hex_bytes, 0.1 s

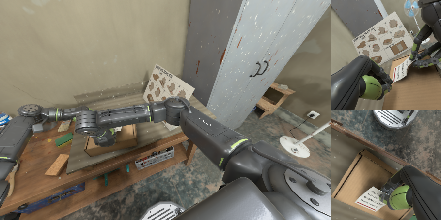R -264 464 334, -23 54 81, 8 84 -54, 0, tips 15 40 125, 22 51 126, 4 53 124, -12 46 122, -28 49 110. L -369 448 380, 41 91 12, -74 40 -54, 0, tips 15 -42 124, 22 -52 126, 4 -50 125, -12 -51 121, -28 -53 109. Base. Head -24 43. Camera 660, 0 68 73, 100 0 0

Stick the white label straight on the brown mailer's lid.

80282080A7B08047FEFFF800800800800800800800800800800800800800800800800800800800800800FFF800800800800800800800800800800800800800800800800800800800800
